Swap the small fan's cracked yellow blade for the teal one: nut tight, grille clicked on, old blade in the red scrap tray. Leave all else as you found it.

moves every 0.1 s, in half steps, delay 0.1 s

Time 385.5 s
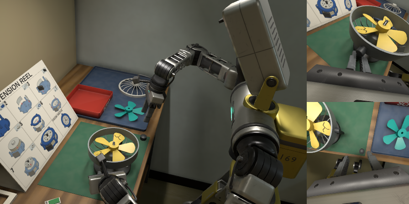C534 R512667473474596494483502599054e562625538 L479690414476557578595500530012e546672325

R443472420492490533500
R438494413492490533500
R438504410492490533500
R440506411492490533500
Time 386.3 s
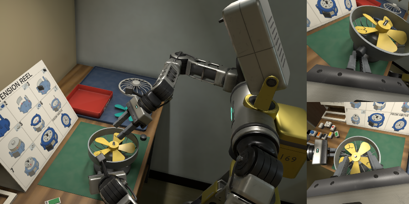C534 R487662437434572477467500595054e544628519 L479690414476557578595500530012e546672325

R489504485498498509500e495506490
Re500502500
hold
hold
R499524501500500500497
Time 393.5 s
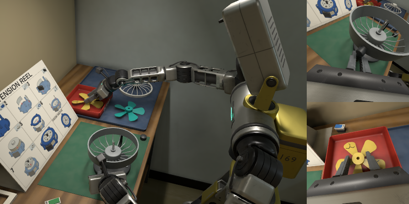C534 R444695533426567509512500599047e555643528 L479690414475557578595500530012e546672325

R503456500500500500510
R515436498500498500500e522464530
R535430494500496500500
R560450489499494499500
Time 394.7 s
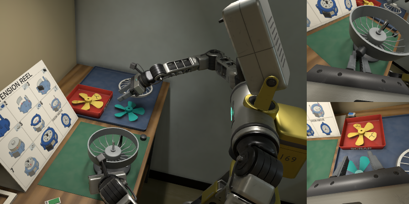C534 R483681525426567499498499600057e591634550 L479690414476557578595500530012e546672325

R549510490500494500500
R525506493
hold
hold
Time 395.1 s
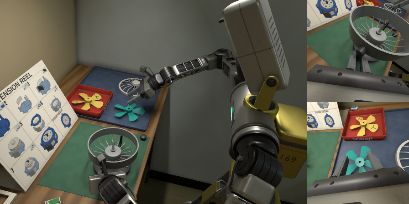C534 R494683522426567496494500600057e600632551 L479690414475557578595500530012e546672325

hold
hold
R500526500500500500494e493500499
R499552499
R499554499
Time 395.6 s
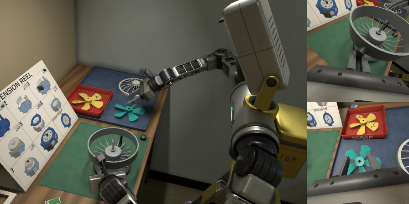C534 R494687522426567495494500600051e600632551 L479690414475557578595500530012e546672325

R500544500
R500528500
R500516500
R499506499
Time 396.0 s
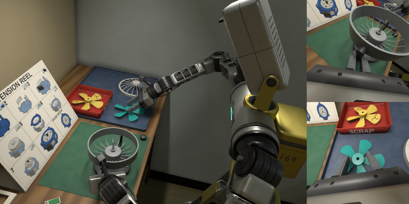C534 R494695522426567495494500600051e598635551 L479690414475557578595500530012e546672325

hold
R500500500
R500500500499500499460
R500500500499500499460
R500500500500500500466
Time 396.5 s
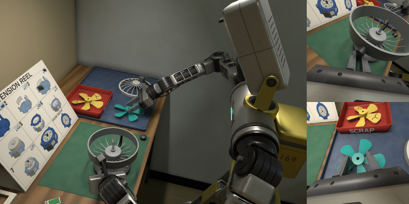C534 R494696522426567495494500600034e598635550 L479690414475557578595500530012e546672325

hold
hold
hold
R500474500
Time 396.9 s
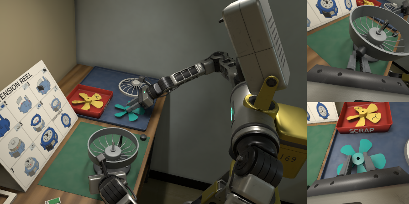C534 R494696522426567495494500600033e598635550 L479690414475557578595500530012e546672325

R500444500
R499418499501498499500
R498404493501494499500
R497398479500492500500
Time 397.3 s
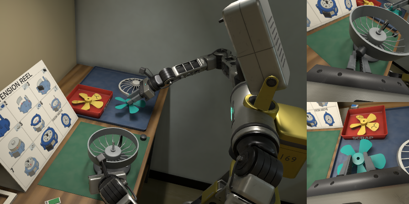C534 R494682522426567495493500600033e599632551 L479690414475557578595500530012e546672325

R497402465500492500500
R492416442500492500500
R490436421500492500500e456488495
R489458407500492500500e441492491
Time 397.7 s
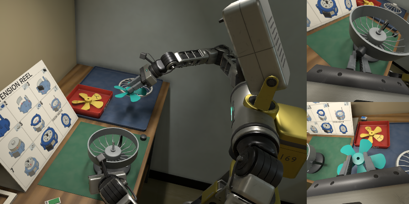C534 R493662511427567490486500599033e598628551 L479690414475557578595500530012e546672325

R489478399500492500500e434500487
R488492396499490501500e428506479
R490496394499490501500e426504474
R491500393500492500500
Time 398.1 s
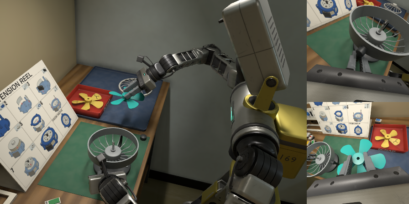C534 R490657489427567485480500598033e583627548 L479690414475557578595500530012e546672325

R488500393500492500500
R488500393500492500500
R490500394500492500500
R490500394500490500500e424502438
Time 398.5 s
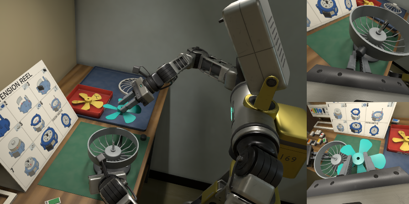C534 R488657465428567481474500596033e565629539 L479690414475557578595500530012e546672325

R490500394499490499500e430496435
R488504396499492501500e435500429
R490512403499494501500
R493526432500496500500
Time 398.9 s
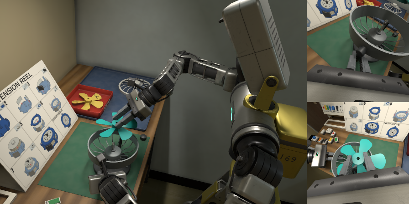C534 R485658442430567476467500595033e548629525 L479690414475557578595500530012e546672325

R496532462
R498522485
hold
hold
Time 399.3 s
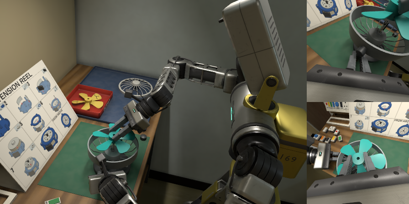C534 R484663434430567475466500594033e543632516 L479690414475558578595500530012e546672325

R501500501
hold
R500504500
R499512499
R499518499
